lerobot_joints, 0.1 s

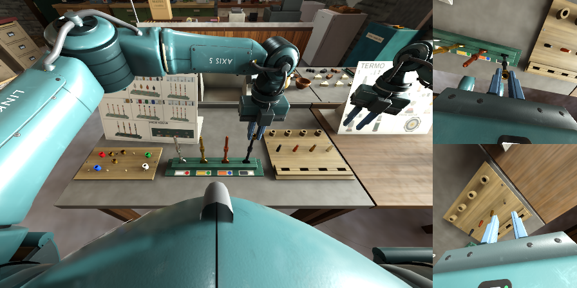R joints 87 69 -82 81 -92 95 -138, 477 -468 160, 0 0 -100, -50 -86 0, 28. L joints 103 -5 -97 79 -76 85 -97, 405 -113 179, 0 0 -100, 1 -100 0, 15. Torso joints 369. Base. Head 0 50. Camera 106 0 493, 64 0 -77, 0 -100 0
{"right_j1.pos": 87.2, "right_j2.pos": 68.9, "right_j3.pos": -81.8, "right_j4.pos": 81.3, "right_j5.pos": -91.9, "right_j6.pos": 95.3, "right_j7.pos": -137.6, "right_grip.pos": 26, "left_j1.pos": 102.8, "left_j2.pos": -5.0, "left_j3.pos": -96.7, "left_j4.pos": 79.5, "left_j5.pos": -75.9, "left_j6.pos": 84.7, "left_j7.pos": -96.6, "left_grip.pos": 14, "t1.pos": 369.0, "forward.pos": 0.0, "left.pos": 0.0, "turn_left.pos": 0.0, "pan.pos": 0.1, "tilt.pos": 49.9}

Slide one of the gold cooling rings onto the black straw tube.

{"right_j1.pos": 87.2, "right_j2.pos": 68.9, "right_j3.pos": -81.8, "right_j4.pos": 81.3, "right_j5.pos": -91.9, "right_j6.pos": 95.2, "right_j7.pos": -137.6, "right_grip.pos": 26, "left_j1.pos": 102.5, "left_j2.pos": -5.2, "left_j3.pos": -97.0, "left_j4.pos": 79.4, "left_j5.pos": -76.1, "left_j6.pos": 84.6, "left_j7.pos": -96.7, "left_grip.pos": 9, "t1.pos": 369.0, "forward.pos": -0.3, "left.pos": -0.2, "turn_left.pos": 0.0, "pan.pos": 0.1, "tilt.pos": 49.9}
